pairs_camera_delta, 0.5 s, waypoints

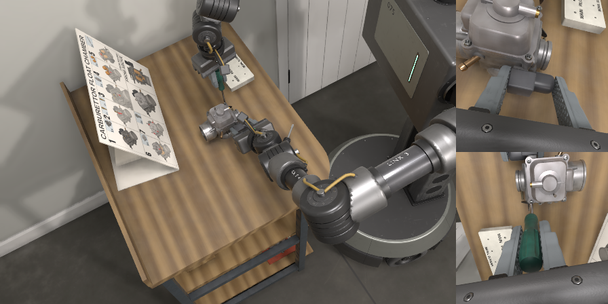R -25 -202 1296, 13 49 86, -79 58 -21, 19. L 43 -74 1373, -32 -32 89, 87 -48 14, 50. Base. Camera 1989, -12 -49 -86

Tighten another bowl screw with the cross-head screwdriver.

R: position x=+1 y=+3 z=+5 rotation rx=+0.0 ry=+0.0 rz=+0.1 grip=-11 | L: position x=+0 y=+0 z=+0 rotation rx=-0.1 ry=-0.3 rz=+0.1 grip=-9
